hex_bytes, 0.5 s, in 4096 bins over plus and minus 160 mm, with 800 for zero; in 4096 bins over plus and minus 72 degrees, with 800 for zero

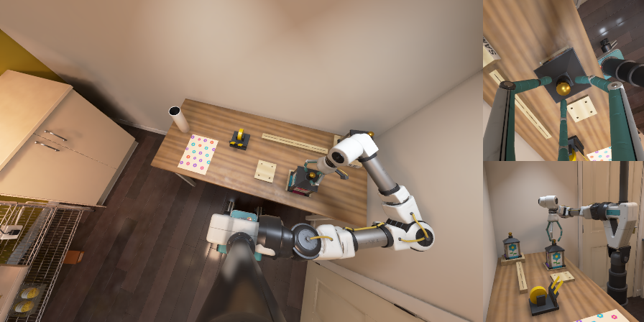R 365 817 237, 0 100 0, -97 0 -25, 57, tips 0 -35 199, 30 17 200, -30 18 200. Base. Camera 1874, -1 93 36, 100 1 0

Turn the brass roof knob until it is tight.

8507CF596800800800ABE800800800800800800800800800800800800
